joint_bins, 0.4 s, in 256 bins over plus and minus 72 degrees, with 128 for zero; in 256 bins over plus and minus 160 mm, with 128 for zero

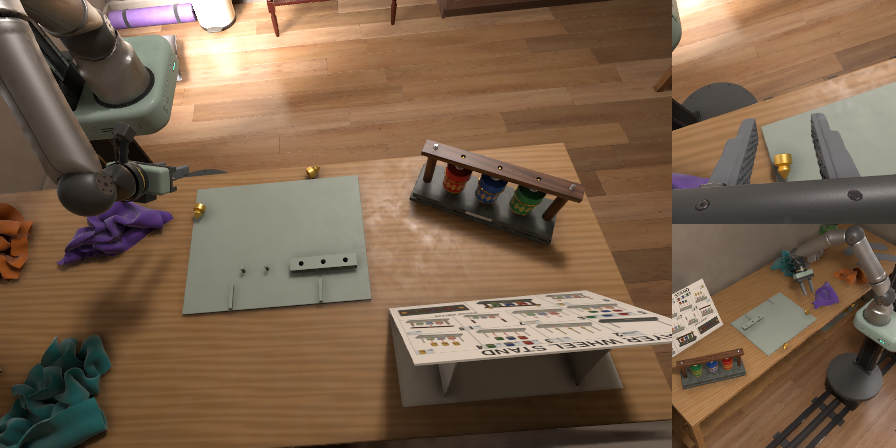R joints 73 35 3 98 22 87 -155, 254 -358 198, 18 68 -71, 97 -26 0, 42. Torso joints 511. Base. Camera 603 -858 833, -3 47 -88, 100 -7 -6

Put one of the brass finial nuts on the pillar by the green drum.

129 135 128 132 127 119 123 96 128 128 128 128
